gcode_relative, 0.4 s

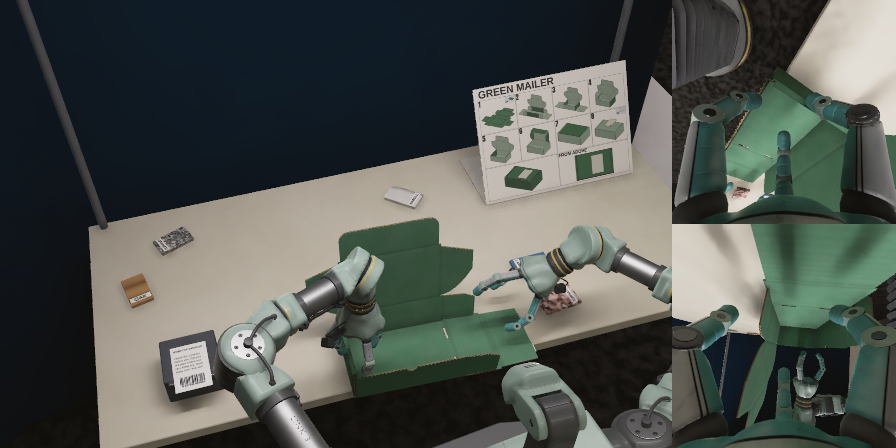R 539 -254 87, 21 74 -64, -82 49 30, 110, tips 0 -63 146, 54 31 146, -55 32 147. L 504 76 115, -2 3 -100, 57 82 1, 57, tips 0 36 147, 32 -18 146, -32 -18 147. Base. Camera -369 395 1409, 67 -22 -70, -35 -93 -4

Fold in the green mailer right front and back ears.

T1 G91 G1 X1.0 Y-0.2 Z-1.8 A0.0 B0.0 C0.0 S110.7
T2 G91 G1 X25.4 Y-25.2 Z-11.7 A-0.4 B1.1 C-20.8 S57.1
